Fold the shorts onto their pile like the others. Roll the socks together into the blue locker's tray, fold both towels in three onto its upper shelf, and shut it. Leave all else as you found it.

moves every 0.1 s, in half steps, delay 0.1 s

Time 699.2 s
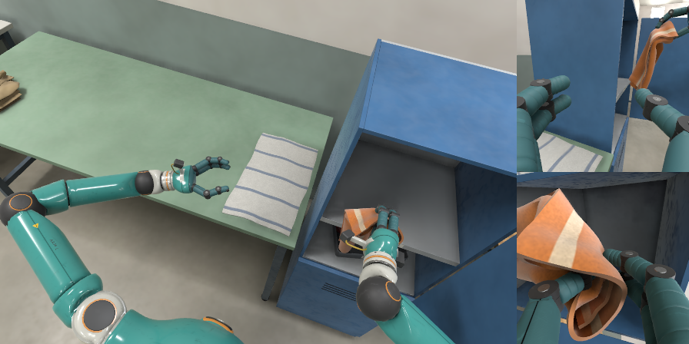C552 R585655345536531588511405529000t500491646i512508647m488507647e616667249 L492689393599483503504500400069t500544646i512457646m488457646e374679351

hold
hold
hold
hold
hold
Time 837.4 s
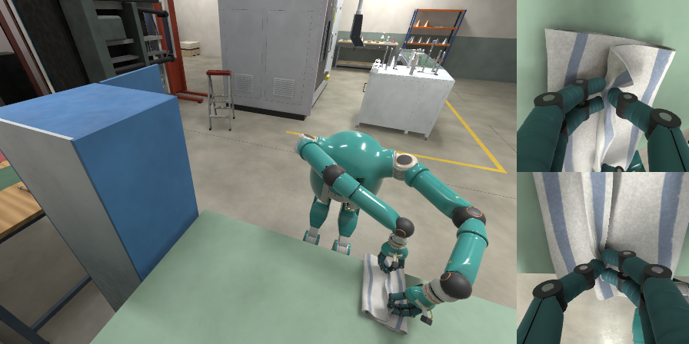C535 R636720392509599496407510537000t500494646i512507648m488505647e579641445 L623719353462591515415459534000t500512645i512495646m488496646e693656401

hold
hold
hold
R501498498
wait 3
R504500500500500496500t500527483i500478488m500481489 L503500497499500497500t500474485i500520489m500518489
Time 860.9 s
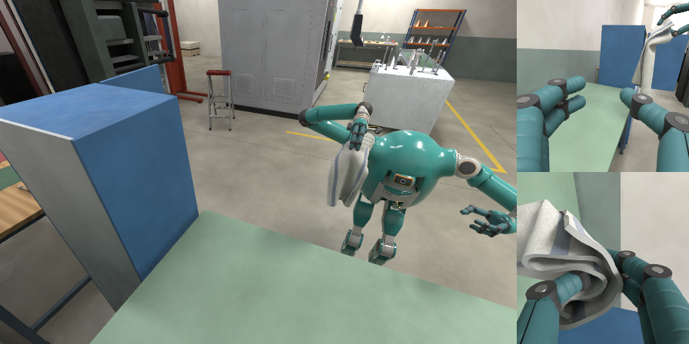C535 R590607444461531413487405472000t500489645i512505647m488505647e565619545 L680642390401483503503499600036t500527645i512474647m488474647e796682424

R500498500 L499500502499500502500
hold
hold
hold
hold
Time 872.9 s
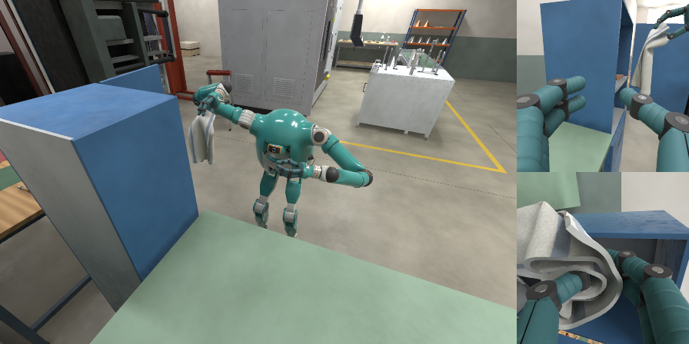C535 R430607520462531413487405472000t500489645i512505647m488505647e405619620 L520642466402482503503500600036t500527645i512474647m488474647e636682501

B501472499
B501474500
B500476500
B500478500
B501480500
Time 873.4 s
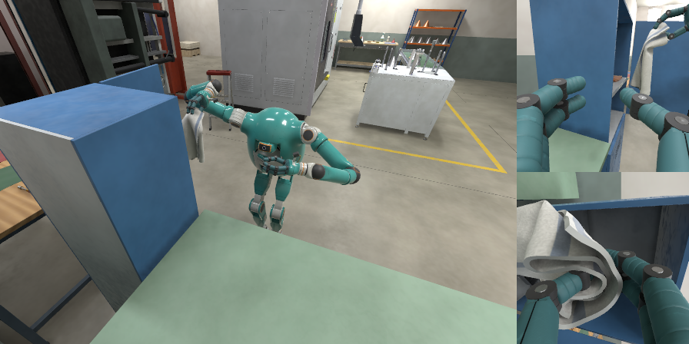C535 R418607524461531413487405472000t500489645i512505647m488505647e392619625 L508642471402482503503500600036t500527645i512474647m488474647e623682506

B501481500
B501484500
B500486500
B500488500
B500491500
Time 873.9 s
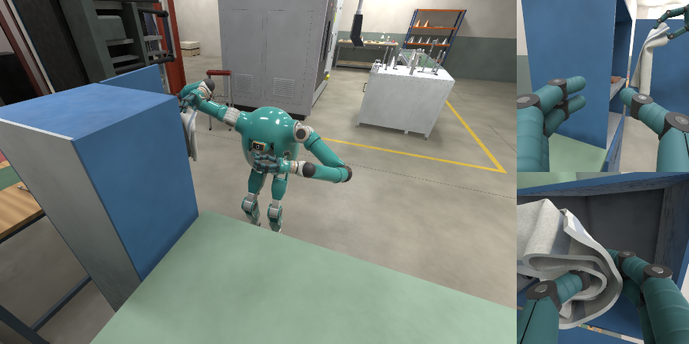C535 R410607528461531413487405472000t500489645i512505647m488505647e384619628 L499642474402482503503500600036t500527645i512474647m488474647e615682509

B501493500
B500495500
hold
hold
hold
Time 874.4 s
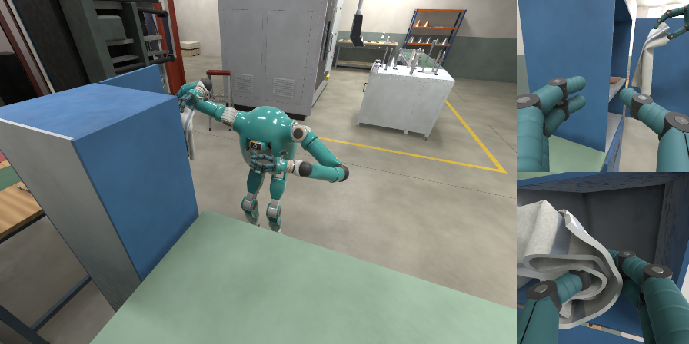C535 R407607529461531413487405472000t500489645i512505647m488505647e382619628 L497642475402482503503500600036t500527645i512474647m488474647e613682509

hold
hold
hold
hold
hold
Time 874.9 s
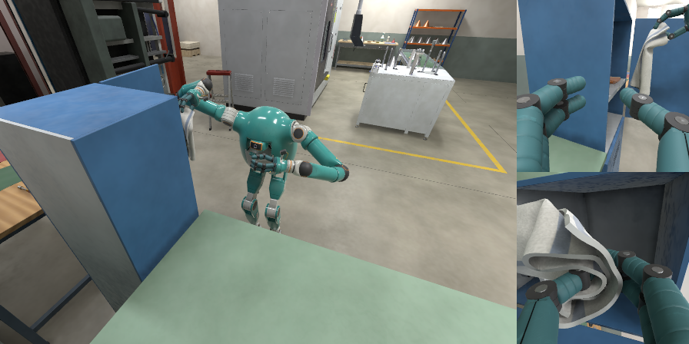C535 R407607529461531413487405472000t500489645i512505647m488505647e382619628 L497642475402482503503500600036t500527645i512474647m488474647e613682509

hold
hold
hold
hold
hold
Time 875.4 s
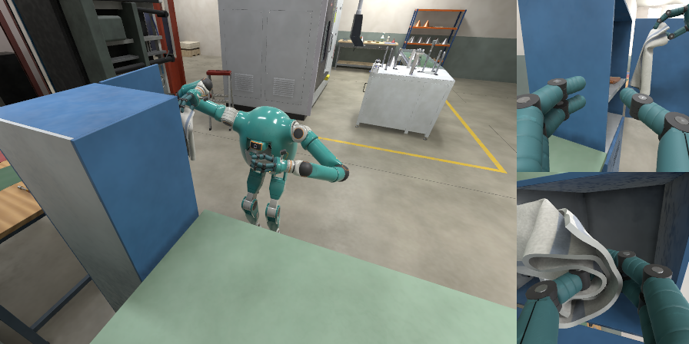C535 R407607529461531413487405472000t500489645i512505647m488505647e382619628 L497642475402482503503500600036t500527645i512474647m488474647e613682509

hold
hold
hold
hold
hold
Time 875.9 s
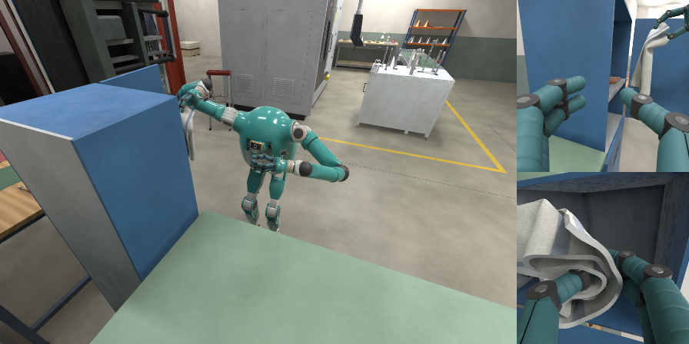C535 R407607529461531413487405472000t500489645i512505647m488505647e382619628 L497642475402482503503500600036t500527645i512474647m488474647e613682509

hold
hold
hold
hold
hold
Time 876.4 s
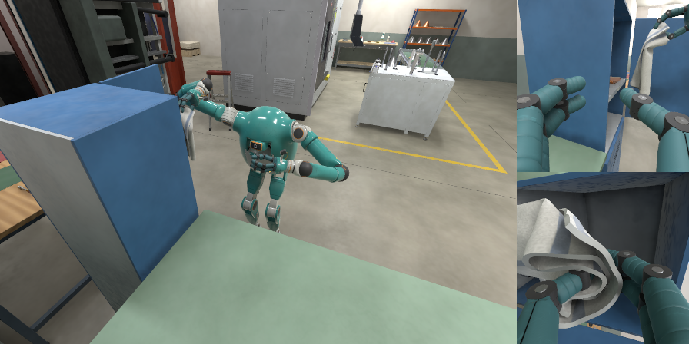C535 R407607529461531413487405472000t500489645i512505647m488505647e382619628 L497642475402482503503500600036t500527645i512474647m488474647e613682509

hold
B505500501
B517499503
B528498506
B531498506
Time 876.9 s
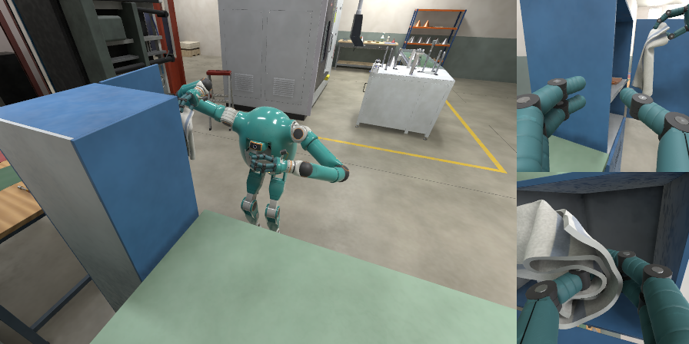C535 R406607523462530413488405472000t500489645i512505647m488505647e379619622 L496641469402482502502500600036t500527645i512474647m488474647e611682505

B522498504
hold
hold
hold
hold
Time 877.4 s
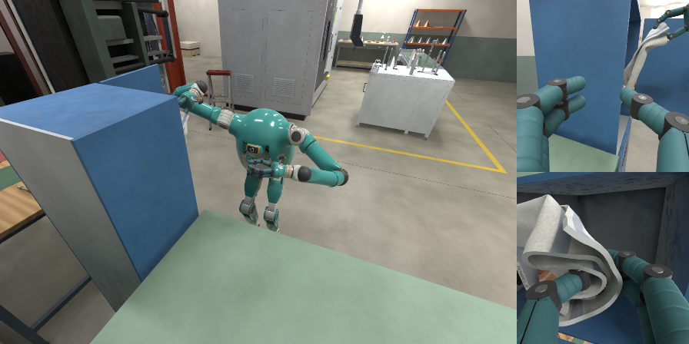C535 R404606517463530412488405472000t500489645i512505647m488505647e376619616 L494641465402482501501500600036t500527645i512474647m488474647e609682500

hold
hold
hold
hold
hold
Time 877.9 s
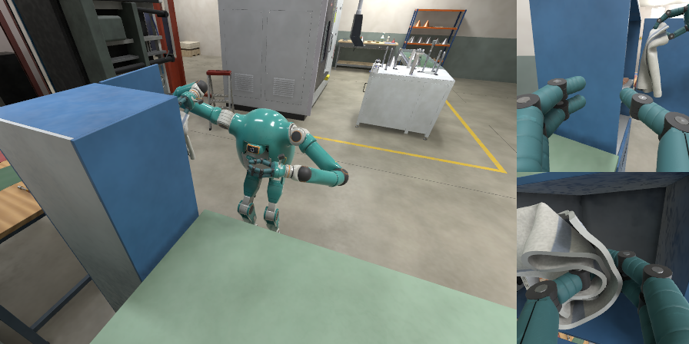C535 R404607516463531412488405472000t500489645i512505647m488505647e376619616 L494642464402482501501500600036t500527645i512474647m488474647e609682500

hold
hold
hold
hold
hold
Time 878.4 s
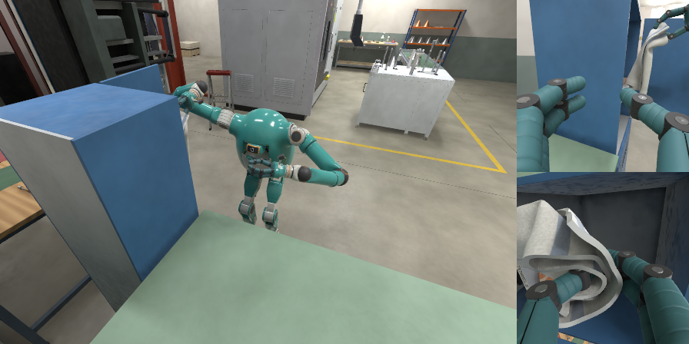C535 R403607516463531412488405472000t500489645i512505647m488505647e376619616 L494642464402482501501500600036t500527645i512474647m488474647e609682500

hold
hold
R497500497
R481494483495498502500
R461490469491496505500
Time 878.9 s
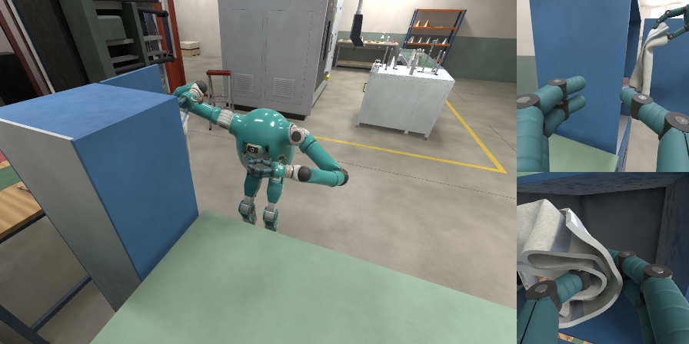C535 R402606515463529412489404473000t500489645i512505647m488505647e376620616 L494642464402482501501500600036t500527645i512474647m488474647e609682500

R451488462490494504500
R453488461490494504500
R465492455490498502500
R474496448492500503500
R480500444494500504500
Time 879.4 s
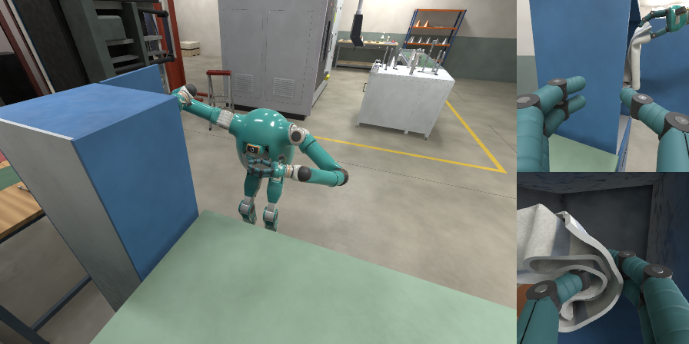C535 R391604501465520408493402481000t500489645i512505647m488505647e376621615 L494642464402482501501500600036t500527645i512474647m488474647e609682500

R478502443495500502500
R478500443495500502500
R477500445495500502500
R478500443493500501500
R478500443493500501500
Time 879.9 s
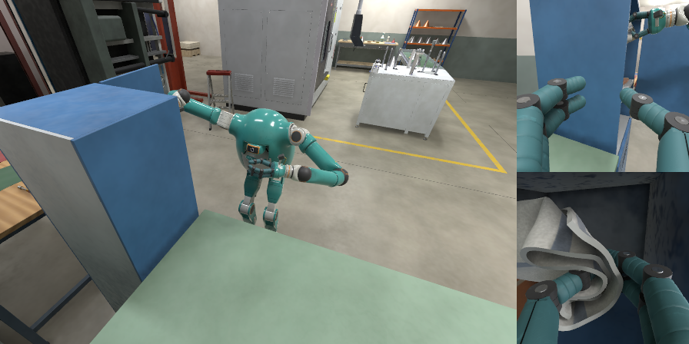C535 R385604485465515408494401486000t500489645i512506647m488505647e375618605 L494642464402482501501500600036t500527645i512474647m488474647e609682500

R477500445495500502500
R477500445495500502500
R478500443495500502500
R478500443495500502500
R478500443495500502500
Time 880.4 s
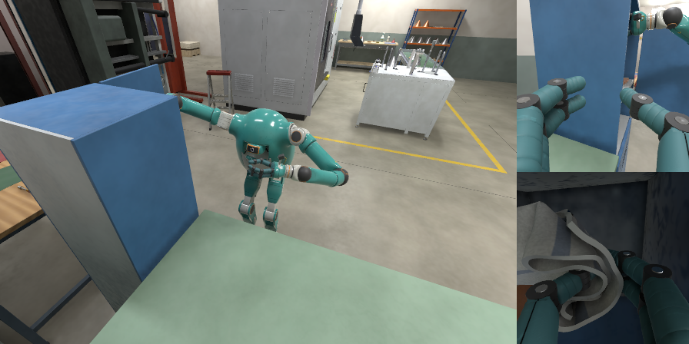C535 R379604469465511407496401490000t500489645i512506647m488505647e376616594 L494642464402482501501500600036t500527645i512474647m488474647e609682500

R477500441495500502500
R477500441
R475502440497500501500
R475500440
R477502441497500501500
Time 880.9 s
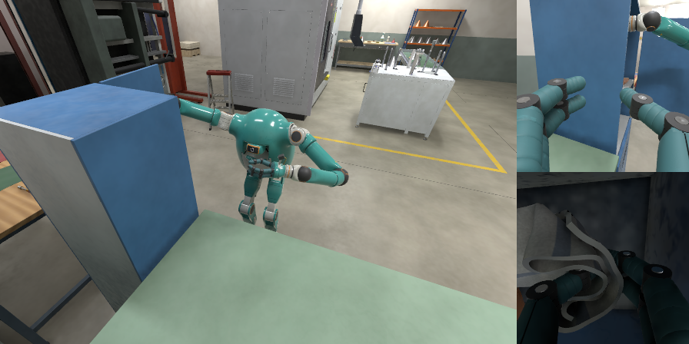C535 R373605453465509407497400492000t500489645i512506647m488505647e378616580 L494642464402482501501500600036t500527645i512474647m488474647e609682500

R478500439497500503500
R476500438497502503500
R477500441496502500500
R477502441496500500500
R475502440
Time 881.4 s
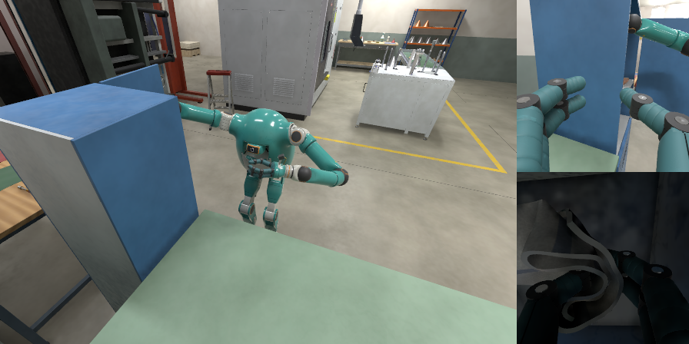C535 R366605436465506407498400495000t500490645i512506647m488505647e384618565 L494642464402482501501500600036t500527645i512474647m488474647e609682500

R477500441497500501500
R478500439497500501500
R478502443497500501500
R487500464
hold
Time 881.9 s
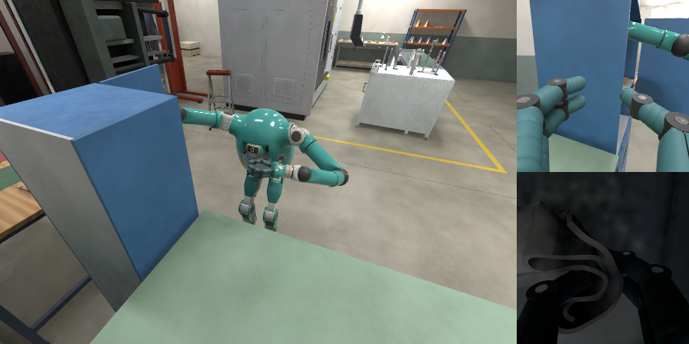C535 R362606423465504406498400496000t500490645i512506647m488505647e393620550 L494642463402482501501500600036t500527645i512474647m488474647e609682500

hold
hold
hold
R498500499
hold
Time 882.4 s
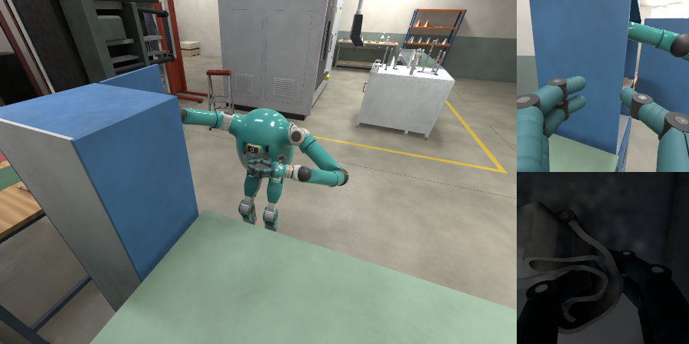C535 R361605423465504406498400496000t500490645i512506647m488505647e393620550 L494642464402482501501500600036t500527645i512474647m488474647e609682500

hold
hold
hold
hold
hold
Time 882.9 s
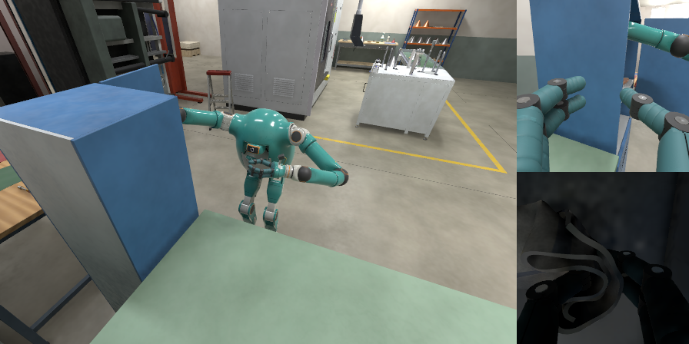C535 R361605423465504406498400496000t500490645i512506647m488505647e393620550 L494642464402482501501500600036t500527645i512474647m488474647e609682500

hold
hold
hold
hold
hold
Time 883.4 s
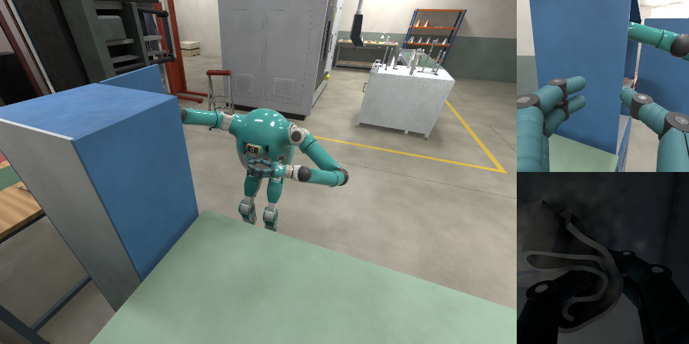C535 R361605423465504406498400496000t500490645i512506647m488505647e393620550 L494642464402482501501500600036t500527645i512474647m488474647e609682500

hold
hold
hold
hold
hold
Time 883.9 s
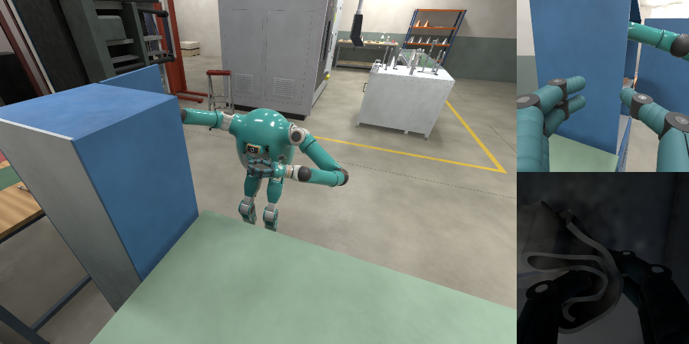C535 R361605423465504406498400496000t500490645i512506647m488505647e393620550 L494642464402482501501500600036t500527645i512474647m488474647e609682500

hold
hold
hold
hold
hold
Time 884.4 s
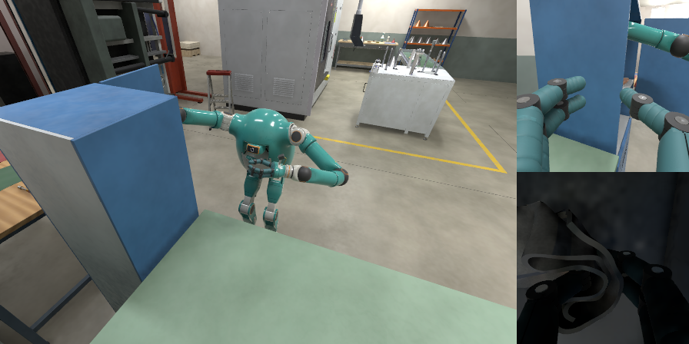C535 R361605423465504406498400496000t500490645i512506647m488505647e393620550 L494642464402482501501500600036t500527645i512474647m488474647e609682500

hold
hold
hold
hold
hold
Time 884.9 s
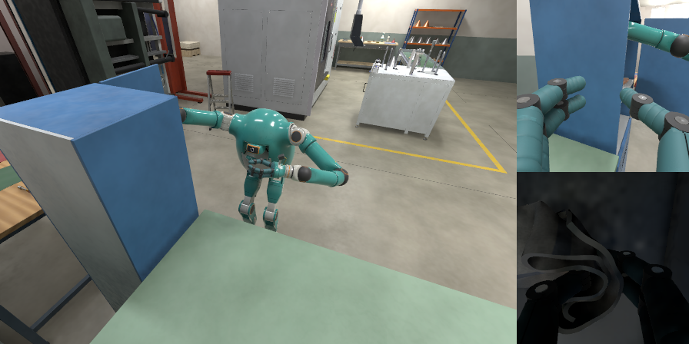C535 R361605423465504406498400496000t500490645i512506647m488505647e393620550 L494642464402482501501500600036t500527645i512474647m488474647e609682500

hold
hold
hold
R502510501
R501520503
